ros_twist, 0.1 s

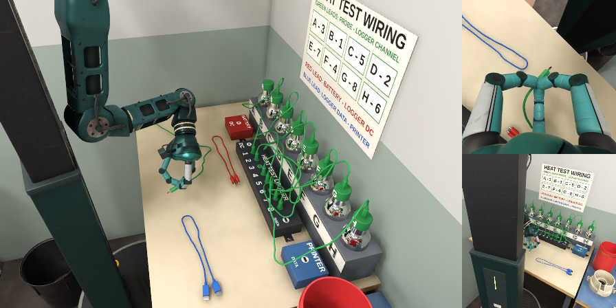R 162 -87 85, -36 -23 -91, 1 97 -25, 0, tips 0 -10 137, 4 3 134, -9 5 138. Base. Camera -55 -745 797, 39 65 -65, 86 -51 1

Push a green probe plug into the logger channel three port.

twist: {linear: {x: -0.088, y: -0.168, z: 0.038}, angular: {x: -0.79, y: -0.10, z: -0.63}}
gripper: {position: 0.016}
thumb: {thumb_x: 0.000, thumb_y: 0.000, thumb_z: 0.000}
index: {index_x: 0.000, index_y: 0.000, index_z: 0.000}
middle: {middle_x: 0.000, middle_y: 0.000, middle_z: 0.000}
cmd_vel: {linear: {x: 0.000, y: 0.000}, angular: {z: 0.00}}
